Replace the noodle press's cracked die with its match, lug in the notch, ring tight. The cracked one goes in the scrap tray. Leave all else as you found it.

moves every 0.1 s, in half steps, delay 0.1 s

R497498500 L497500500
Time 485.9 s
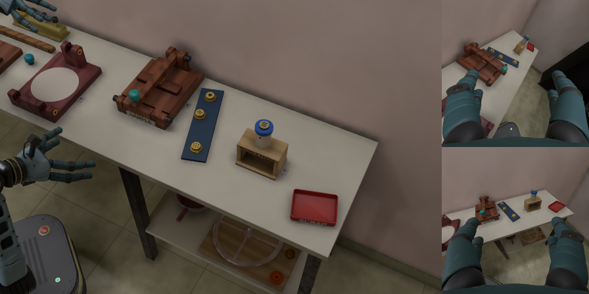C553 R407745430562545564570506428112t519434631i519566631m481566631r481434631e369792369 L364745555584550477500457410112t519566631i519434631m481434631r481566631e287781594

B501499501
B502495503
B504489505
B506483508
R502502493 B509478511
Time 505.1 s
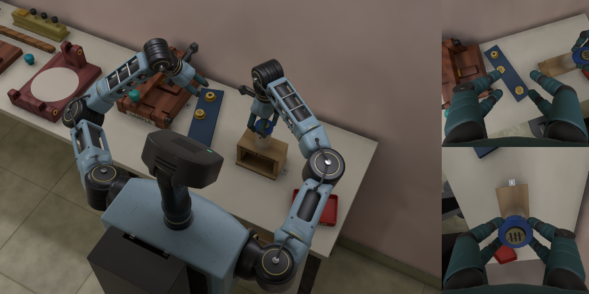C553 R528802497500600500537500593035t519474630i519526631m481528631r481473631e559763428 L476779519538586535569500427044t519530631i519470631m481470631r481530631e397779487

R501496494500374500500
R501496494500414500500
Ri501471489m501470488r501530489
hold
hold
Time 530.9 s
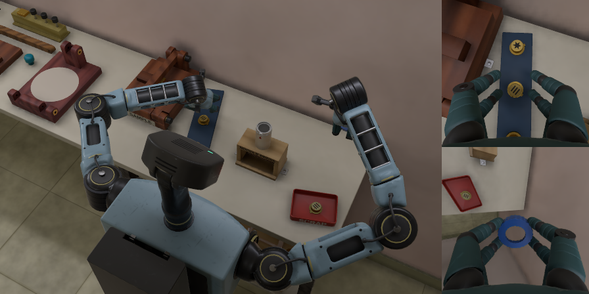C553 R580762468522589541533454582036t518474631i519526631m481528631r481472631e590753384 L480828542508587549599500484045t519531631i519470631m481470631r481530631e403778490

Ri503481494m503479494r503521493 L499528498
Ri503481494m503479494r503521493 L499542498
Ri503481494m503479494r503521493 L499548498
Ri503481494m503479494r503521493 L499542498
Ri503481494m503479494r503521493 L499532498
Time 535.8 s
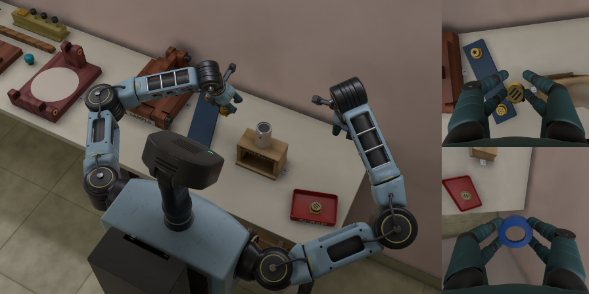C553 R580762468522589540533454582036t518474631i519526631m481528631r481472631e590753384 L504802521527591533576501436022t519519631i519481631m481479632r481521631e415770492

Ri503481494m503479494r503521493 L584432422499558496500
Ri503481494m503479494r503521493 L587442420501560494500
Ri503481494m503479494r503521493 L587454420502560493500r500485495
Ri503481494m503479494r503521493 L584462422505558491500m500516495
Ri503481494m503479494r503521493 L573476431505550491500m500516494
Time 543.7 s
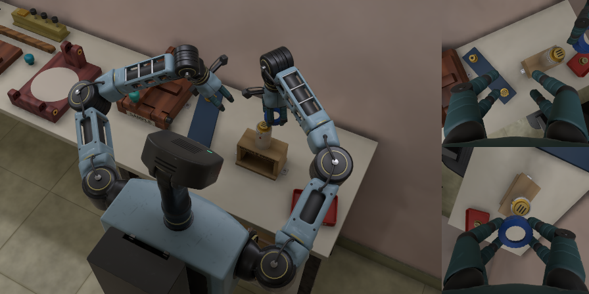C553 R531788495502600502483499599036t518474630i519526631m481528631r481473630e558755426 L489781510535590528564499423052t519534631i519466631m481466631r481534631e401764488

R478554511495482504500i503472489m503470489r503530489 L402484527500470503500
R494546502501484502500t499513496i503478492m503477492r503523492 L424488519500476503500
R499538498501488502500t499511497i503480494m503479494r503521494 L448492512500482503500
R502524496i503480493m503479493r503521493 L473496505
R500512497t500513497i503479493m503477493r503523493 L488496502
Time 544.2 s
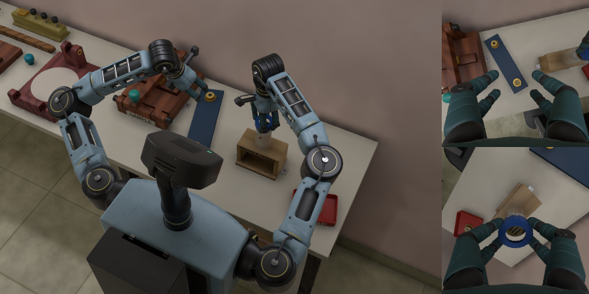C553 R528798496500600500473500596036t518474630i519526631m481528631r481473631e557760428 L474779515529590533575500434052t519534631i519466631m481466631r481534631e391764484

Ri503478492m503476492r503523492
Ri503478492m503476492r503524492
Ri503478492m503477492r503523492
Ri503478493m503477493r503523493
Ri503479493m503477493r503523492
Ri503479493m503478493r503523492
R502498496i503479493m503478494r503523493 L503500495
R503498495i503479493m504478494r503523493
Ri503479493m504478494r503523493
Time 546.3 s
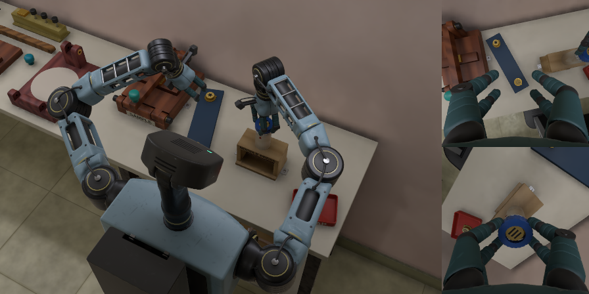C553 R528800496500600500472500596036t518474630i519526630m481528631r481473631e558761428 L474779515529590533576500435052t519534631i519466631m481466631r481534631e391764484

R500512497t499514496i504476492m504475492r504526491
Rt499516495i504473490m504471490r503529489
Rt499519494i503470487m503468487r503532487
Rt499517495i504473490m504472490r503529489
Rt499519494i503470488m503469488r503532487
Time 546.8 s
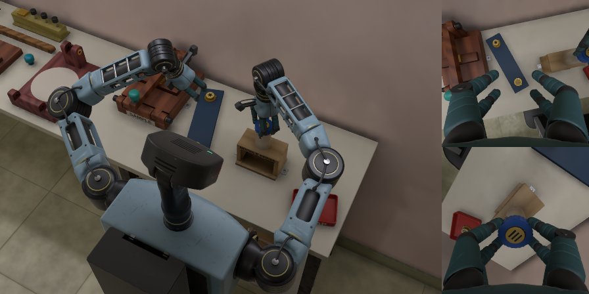C553 R528801496500600500473500596035t518474630i519526630m481528631r481473631e558762428 L474779515529590533576500435052t519534631i519466631m481466631r481534631e391764484

Rt499514496i504477492m504475492r504525491
Rt499513496i504478492m504477492r504524492
R503500497500518500500t499516496i504475491m504473491r504527490
R503500497500540500500t499519494i503471488m504469488r503531487
R503500497500578500500t499520493i503468486m503467486r503534485
R503500497500614500500i503469487m503467487r503533486
R503500497500638500500i503469487m503468487r503533486
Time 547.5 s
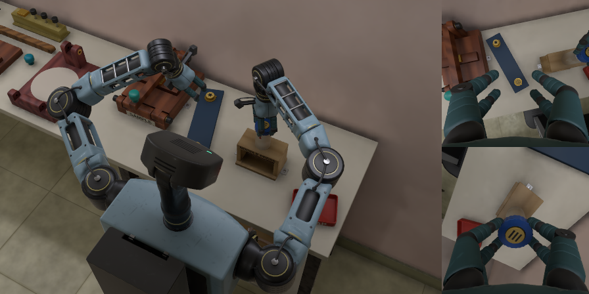C553 R528801496500600500501500600035t518474630i519526630m481527631r481473630e558761428 L473779515529590533576500435052t519534631i519466631m481466631r481534631e391764484

R502500496500648500500i503469487m503468487r503533487
R502500496500650500500i503469487m503468487r503533487
R502500496500650500500i503469487m503468487r503533486
R502500496501650502500i503469487m503468487r503533486
R502500496501650502500i503469487m503468487r503533486
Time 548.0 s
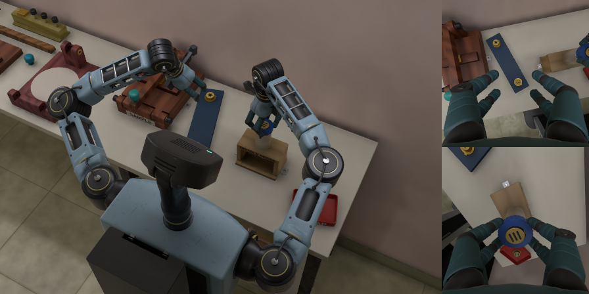C553 R528802497500600500589500545035t518474630i519526630m481527631r481473630e558761427 L474779515529590533576500435052t519534631i519466631m481466631r481534631e391764484

R501500494500650500500i503469487m503468487r503533486
R501500494500650500500i503469487m503467487r503533486
R501500494500652500500i503469487m503467487r503533486
R501500494500652500500i503469487m503468487r503533486e499490498
R499500496500650500500i503469487m503468487r503533486
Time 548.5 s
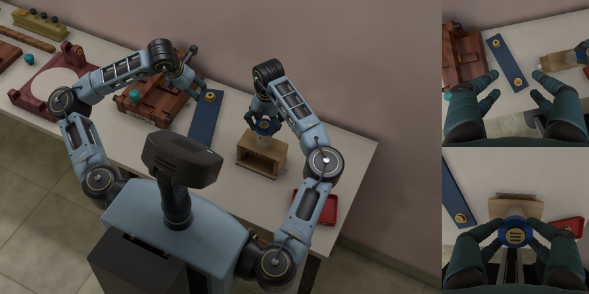C553 R528802497500600500580500440035t518474630i519526630m481527631r481473630e558760427 L474779515529590533576500435052t519534631i519466631m481466631r481534631e391764484

R499500496500650500500i503469487m503467487r503533486
R499500496502650499500i503469487m503467487r503533486
R499500496503650500500i503469487m503468487r503533486
R497500497501650502500i503469487m503468487r503533486
R497500497501650502500t499519494i503469487m503468487r503533486
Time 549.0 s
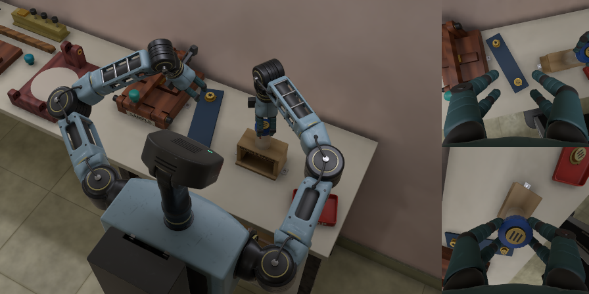C553 R528802496500600500481500402035t518474630i519526630m481527631r481473630e559758427 L474779515529590533576500435052t519534631i519466631m481466631r481534631e391764484

R497500497500650500500i503469487m503467487r503533486
R499500498500650500500i503469487m503468487r503533486
R499500498500650500500i503469487m503468487r503533486
R499500498500650500500i503469487m503468487r503533486
R499500498500650500500i503469487m503468487r503533486
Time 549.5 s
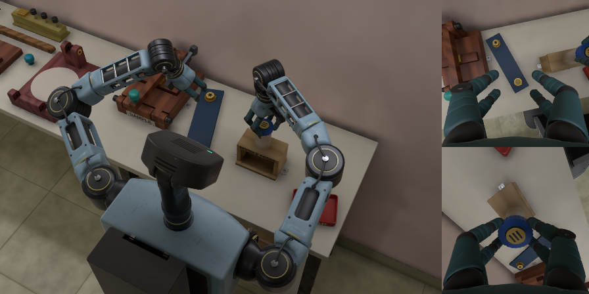C553 R528802496500600500403500474035t518474630i519526630m481527631r481473630e558757426 L474779515529590533576500435052t519534631i519466631m481466631r481534631e391764484

R499500498500650500500i503469487m503468487r503533486
R500500500500636500500i503469487m503468487r503533486
R500500500500614500500i503469487m503468487r503533486
R502500499502576499500i503469487m503468487r503533486
Ri503469487m503468487r503533486
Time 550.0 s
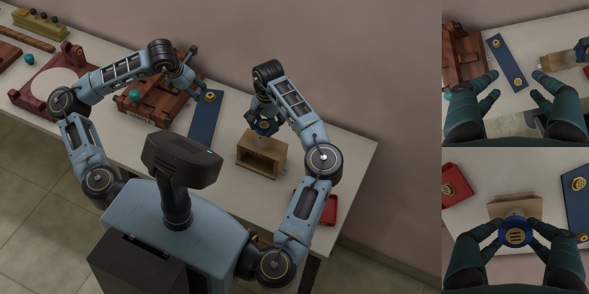C553 R528802496500600500425500567035t518474630i519526630m481527631r481473630e558755426 L474779515529590533576500435052t519534631i519466631m481466631r481534631e391764484

R502500499500514500500i503469487m503468487r503533486
Ri503469487m503468487r503533486
Ri503469487m503468487r503533486
Ri503469487m503468487r503533486
Rt500512497i502480494m502479494r502521494
R500500497500498500500t500502499i500497499m500496499r500504499
R499500496500492500500t500498500i500502500m500502500r500498500
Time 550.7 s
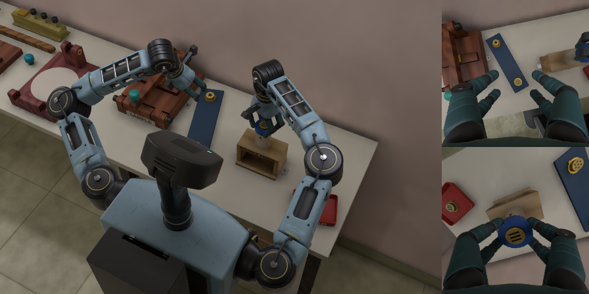C553 R528802496500600500433500575036t519474630i519526630m481528631r481472631e558755426 L474779515529590533576500435052t519534631i519466631m481466631r481534631e391764484

R499500496500484500500t500497500i500504500m500504500r500497500
R499500496500462500500t500494500i500507500m500506500r500494500
R500500497500420500500t500493500i500508500m500506500r500494500
R502498496500382500500t500494500i500505500
R502498496500360500500t500497501i500503501m500502500r500498500
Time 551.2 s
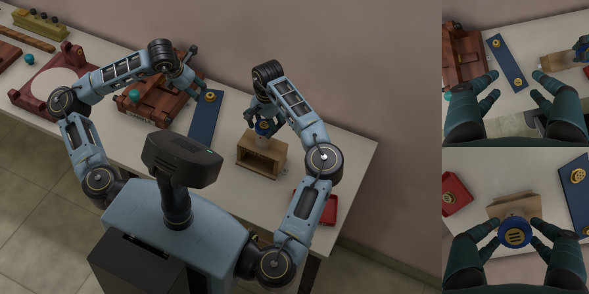C553 R528802496500600500414500551051t519466630i519534630m481534631r481466631e558756426 L474779515529590533576500435052t519534631i519466631m481466631r481534631e391764484

R502498496500352500500
R500500497500350500500
R500498497500350500500
R500498497502350499500
R500498497502350499500
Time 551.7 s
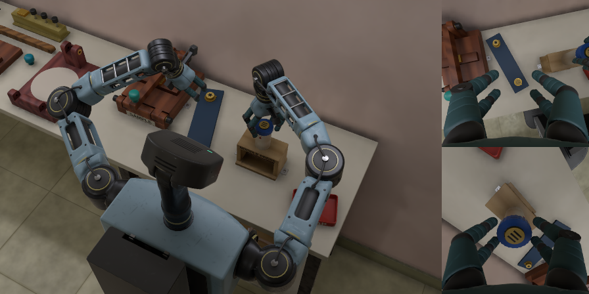C553 R528802496500600500415500447055t519464631i519536631m481535631r481465631e559758427 L474779515529590533576500435052t519534631i519466631m481466631r481534631e391764484

R500500497500350500500
R500500497500350500500
R500500497500350500500
R502498496500348500500
R502498496500348500500
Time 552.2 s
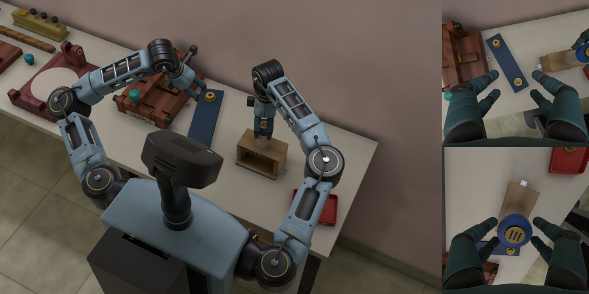C553 R528802496500600500510500401055t519464631i519536631m481535631r481465631e559759427 L474779515529590533576500435052t519534631i519466631m481466631r481534631e391764484

R502498496500350500500
R500498497500350500500
R500498497500350500500
R500498497500350500500
R500498497500350500500
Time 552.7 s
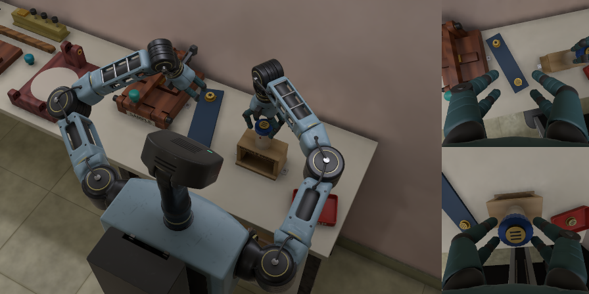C553 R528802496500600499594500466055t519464631i519536631m481535631r481465631e558760427 L474779515529590533576500435052t519534631i519466631m481466631r481534631e391764484

R502498496500350500500
R502498496500350500500
R502500496500350500500
R500500497500350500500
R500498497500350500500
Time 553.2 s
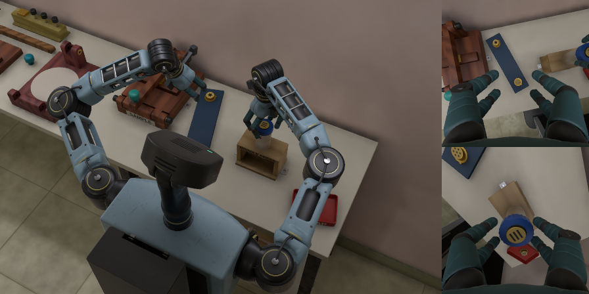C553 R528802496501600500572500569055t519464631i519536631m481535631r481465631e559761427 L474779515529590533576500435052t519534631i519466631m481466631r481534631e391764484

R500498497500352500500
R500498497500360500500
R500500497500384500500
R500500497500428500500
hold
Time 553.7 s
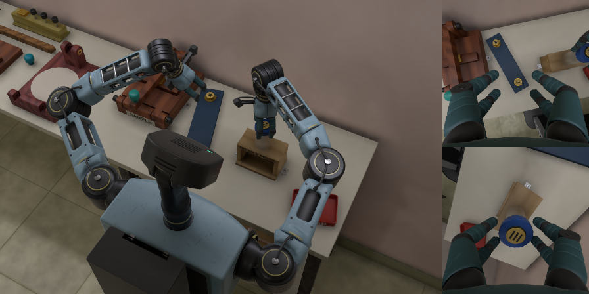C553 R528802496500600500480500598055t519464631i519536631m481535631r481465631e559762427 L474779515529590533576500435052t519534631i519466631m481466631r481534631e391764484

R502498496500490500500
hold
hold
R500498497500502500500t500504500i500496500m500496500r500503500
R500500497500504500500t500510500i500490500m500495500r500505500
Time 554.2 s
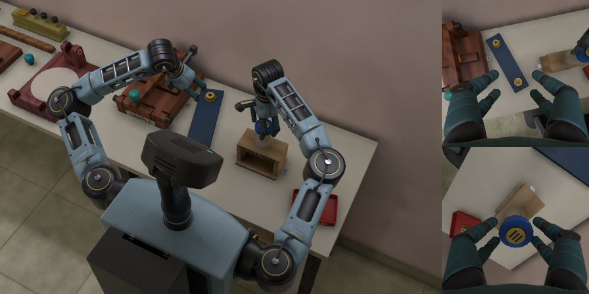C553 R528802496500600500472500596054t519465631i519535631m481535631r481465631e559762427 L474779515529590533576500435052t519534631i519466631m481466631r481534631e391764484

R500500497500512500500t500505500i500495500m500495500
R500500497500528500500t500505500i500494500m500495500r500505501
R500498497500568500500t500503500i500496500m500495500r500505501
R502498496501608502500m500501500r500505500
R502498496501636502500t500511497i500482495m500483496r500517496
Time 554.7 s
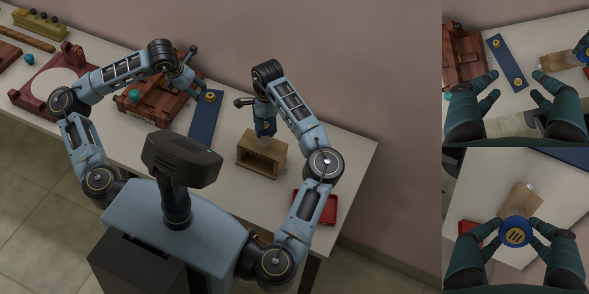C553 R528802496500600500506500600040t519473631i519529632m481531631r481470632e559762428 L474779515529590533576500435052t519534631i519466631m481466631r481534631e391764484

R502500496501646502500t500521492i500467486m500466487r500532487
R502500496500650500500t500524490i500461481m500460483r500537484
R502498496500650500500t499520493i500467486m500467487r500531487
R501498494500650500500t499516495i500471489m500471490r500527490
R502498493501650502500t499514496i500474490m500473491r500525491
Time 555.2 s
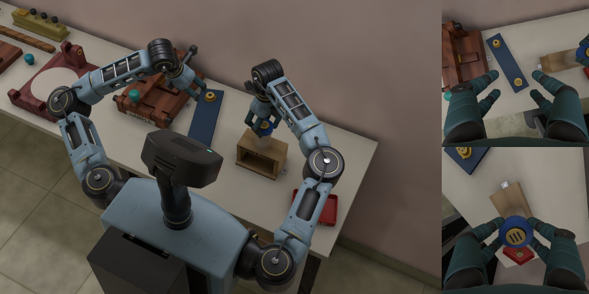C553 R528802497500600500592500540034t520476630i519527631m481529631r481473631e558761428 L474779515529590533576500435052t519534631i519466631m481466631r481534631e391764484

R502498493501650502500t499513496i500475491m500475492r500523492
R501498492500652500500t499512497i500477492m500477493r500522493e497492500
R499498493500652500500r500521494
R499498493500650500500
R498498491500650500500i500478493
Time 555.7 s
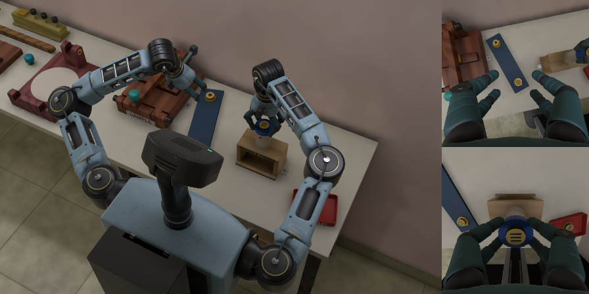C553 R528802497500600500576500435035t520475630i519527631m481529631r481472631e559760427 L474779515529590533576500435052t519534631i519466631m481466631r481534631e391764484

R498498491500650500500
R496498493500650500500t499512496m500479494
R496498493500650500500r500521493
R496498493500650500500
R496498495500650500500t499514496i501478492m501478493r501523492
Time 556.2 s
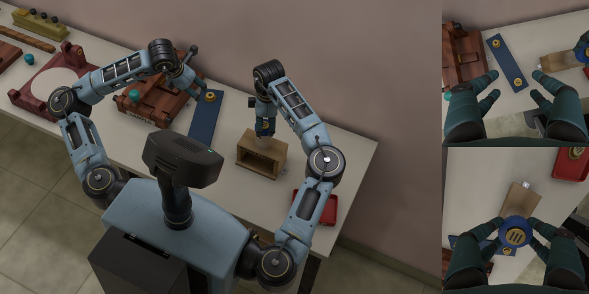C553 R528802496500600500475500403035t520474630i519526631m481528631r481471631e559759427 L474779515529590533576500435052t519534631i519466631m481466631r481534631e391764484

R496498495500650500500t499516495i501476491m501476492r501526491
R496498495500650500500i501475491m501475492r501527491
R497498497500650500500i501475491m501475492r501527491
R497498497500650500500i501475491m501475492r501527491
R497498497500650500500
